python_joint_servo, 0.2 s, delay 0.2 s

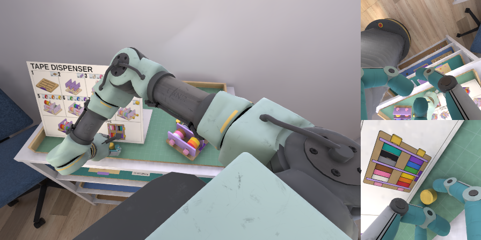R joints 87 -3 -127 88 -150 102 115, 537 -56 36, 46 -45 -77, -55 53 -64, 41, tips 0 28 102, 25 14 146, -25 14 146. L joints 134 68 -104 124 -108 129 56, 336 333 371, 0 -1 -100, 71 71 -1, 9, tips 0 0 146, 16 -10 108, -16 -10 108. Torso joints 398. Base. Head -39 51. Camera 85 -45 627, 48 -40 -78, -63 -78 0
right.servo_j([1.523, -0.048, -2.216, 1.532, -2.622, 1.785, 1.999])
right.gripper.move(0.041)
right.move_thumb(0.000, 0.028, 0.102)
right.move_index(0.025, 0.014, 0.146)
right.move_middle(-0.025, 0.014, 0.146)
left.servo_j([2.336, 1.181, -1.811, 2.158, -1.876, 2.251, 0.979])
left.gripper.move(0.009)
left.move_thumb(0.000, 0.000, 0.146)
left.move_index(0.016, -0.010, 0.108)
left.move_middle(-0.016, -0.010, 0.108)
torso.move(0.398)
base.move(0.000, 0.000, 0.000)
head.move(-0.683, 0.891)

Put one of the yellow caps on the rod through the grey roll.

right.gripper.move(0.034)
right.move_thumb(0.000, 0.028, 0.101)
right.move_index(0.020, 0.012, 0.148)
right.move_middle(-0.020, 0.012, 0.148)
left.gripper.move(0.010)
left.move_index(0.016, -0.010, 0.109)
head.move(-0.681, 0.891)
